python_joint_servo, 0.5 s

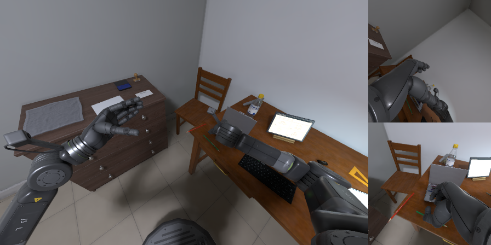R joints 42 52 -43 122 13 -92 120, 529 -293 103, 47 22 -86, 45 -89 2, 9, tips 18 30 106, 18 64 108, 6 43 74, -10 40 66, -21 39 60. L joints 30 37 -22 130 -107 26 -107, 440 37 350, -8 -99 15, -99 7 -10, 96, tips 15 12 123, 21 -106 124, 4 -106 125, -13 -107 122, -28 -104 102. Torso joints 170. Camera 168 -22 591, 66 -20 -73, -24 -97 4
right.servo_j([0.727, 0.914, -0.756, 2.137, 0.222, -1.609, 2.092])
right.gripper.move(0.009)
right.move_thumb(0.018, 0.030, 0.106)
right.move_index(0.018, 0.064, 0.108)
right.move_middle(0.006, 0.043, 0.074)
right.move_ring(-0.010, 0.040, 0.066)
right.move_little(-0.021, 0.039, 0.060)
left.servo_j([0.523, 0.644, -0.377, 2.275, -1.864, 0.447, -1.866])
left.gripper.move(0.096)
left.move_thumb(0.015, 0.012, 0.123)
left.move_index(0.021, -0.106, 0.124)
left.move_middle(0.004, -0.106, 0.125)
left.move_ring(-0.013, -0.107, 0.122)
left.move_little(-0.028, -0.104, 0.102)
torso.move(0.170)

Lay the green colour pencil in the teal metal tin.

right.servo_j([0.755, 0.892, -0.824, 2.122, 0.221, -1.719, 2.183])
right.move_index(0.018, 0.063, 0.108)
right.move_middle(0.006, 0.043, 0.075)
right.move_little(-0.020, 0.039, 0.060)
